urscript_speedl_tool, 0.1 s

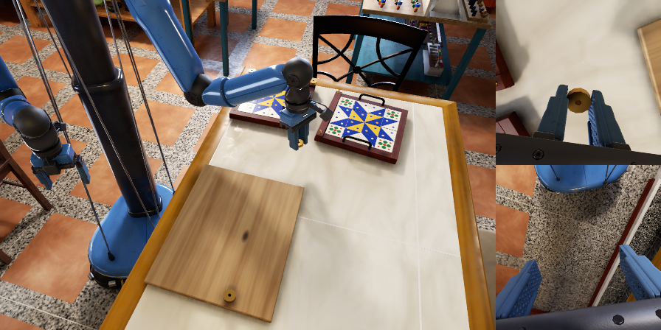R -514 771 630, 0 100 0, 98 0 21, 94. L 151 698 719, 12 99 -6, -77 5 -64, 27. Base. Camera 1793, 0 74 67, 100 -1 0

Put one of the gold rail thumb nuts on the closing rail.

speedl(in_tool([0.000, 0.000, 0.000, 0.00, 0.00, 0.00]), a=5) # right
rq_move(0) # right
speedl(in_tool([-0.019, -0.230, 0.019, -0.08, -0.21, -0.41]), a=5) # left
rq_move(209) # left
set_base([0.000, 0.000, 0.00])
